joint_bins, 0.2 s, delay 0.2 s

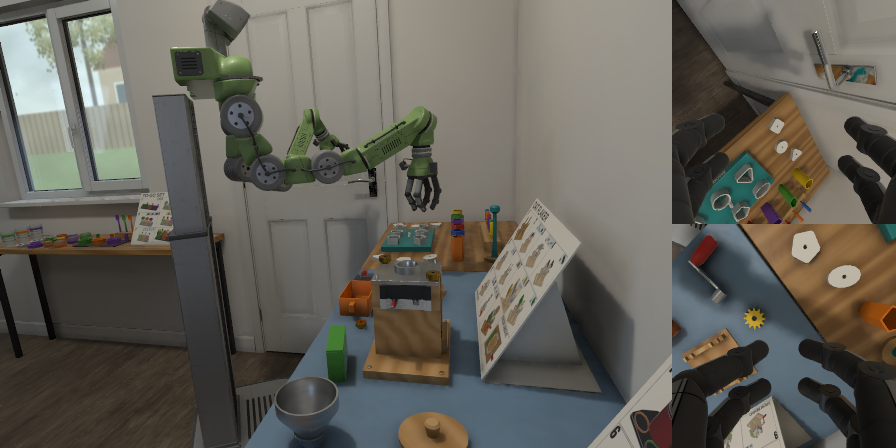R joints 6 18 60 38 111 159 80, 594 -251 224, 0 0 -100, 91 41 0, 24, tips 18 -20 147, 18 20 146, -18 20 146, -18 -19 146. L joints 29 -7 63 90 125 142 -56, 513 431 328, 52 27 -81, 71 38 59, 98, tips 19 57 147, 18 -57 147, -18 -57 147, -18 57 147. Torso joints 744. Base. Camera 49 -1425 466, 21 95 -21, 97 -24 -8

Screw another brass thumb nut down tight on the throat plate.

148 115 132 130 144 109 76 49 128 128 128 128 128 128 128 128 128 128 128 128 128 128 128 128 128 128 128 198 128 128 128 128 128 128 128 128 128 128 128 128 128 128 128 128
